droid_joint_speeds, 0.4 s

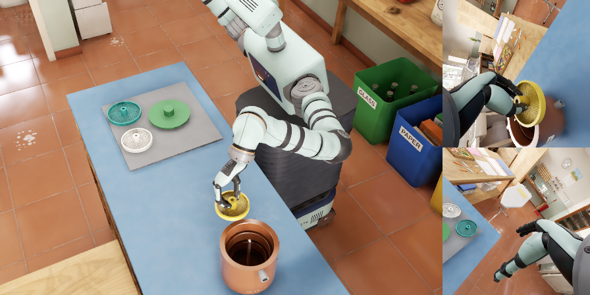R joints 158 71 -75 64 154 -146 87, 502 -277 419, 0 0 -100, 100 0 0, 81, tips 13 -10 103, 18 89 104, 3 90 105. L joints 99 94 -46 83 110 -113 47, 576 507 188, -8 32 -94, -99 -12 4, 14, tips 13 -25 104, 17 -52 105, 3 -52 105. Torso joints 106. Base. Camera 922 1114 1126, -32 -61 -73, -88 47 -1

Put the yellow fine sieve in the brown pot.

[0.00, 0.00, 0.00, 0.00, 0.00, 0.00, 0.00, 0.00, 0.000, 0.000, 0.000, 0.000, 0.000, 0.000, 0.000, 0.000, 0.000, 0.04, -0.15, 0.02, -0.80, -0.37, 0.08, -0.35, 0.99, 0.000, 0.000, 0.000, 0.000, 0.000, 0.000, 0.000, 0.000, 0.000, 0.000, 0.000, 0.000, 0.000]
